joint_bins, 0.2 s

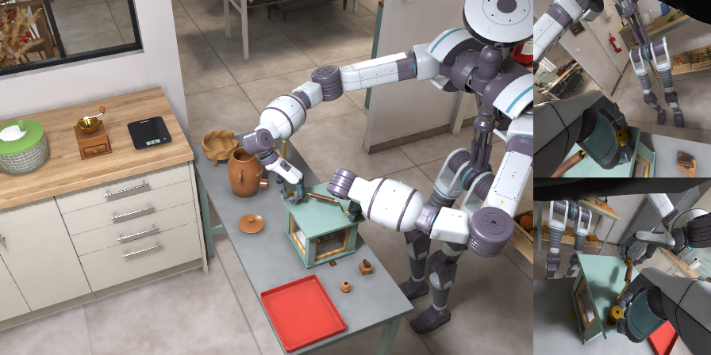R joints 85 25 -78 61 114 -91 -96, 747 -74 224, 0 3 -100, -64 77 2, 11, tips 19 43 151, 30 82 155, 8 68 151. L joints 79 40 -77 96 112 -88 -85, 567 94 222, 0 0 -100, 77 64 0, 35, tips 22 -31 153, 33 -86 154, 9 -86 155. Torso joints 558. Base. Camera 1321 1164 1514, -27 -70 -66, -93 37 -1

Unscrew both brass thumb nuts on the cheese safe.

136 107 116 102 116 84 49 0 130 129 128 128 127 128 128 127 128 136 109 119 115 124 84 64 52 128 122 128 127 133 129 128 133 128 128 128 128 128
